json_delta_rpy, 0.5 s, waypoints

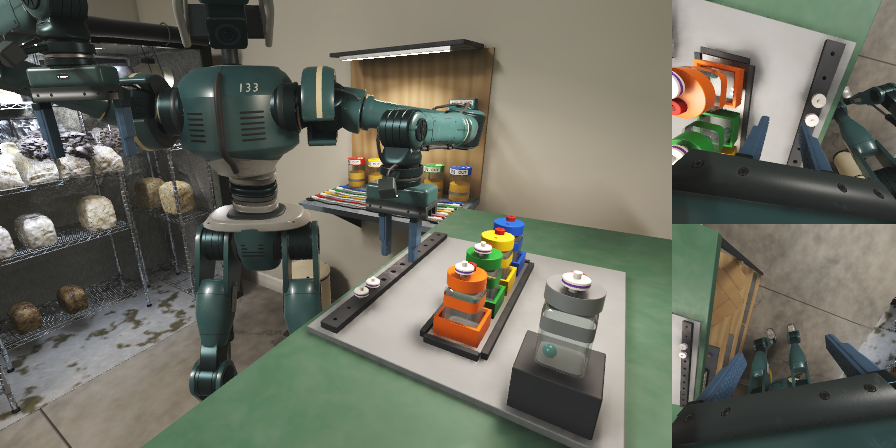R 398 -124 316, 0 0 -100, 0 -100 0, 110. L 370 367 122, 1 0 -100, -55 -83 -1, 41. Base. Camera 973 294 390, -94 -6 -34, -5 100 -3

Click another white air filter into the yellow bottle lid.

{"right": {"position": {"x": 0.0, "y": 0.0, "z": -0.1}}, "left": {"position": {"x": -8.5, "y": -66.3, "z": -64.3}, "rotation": {"roll": -0.4, "pitch": 0.1, "yaw": 0.0}}, "base": {"forward": -0.1, "left": 0.1, "turn_left": 0.0}}
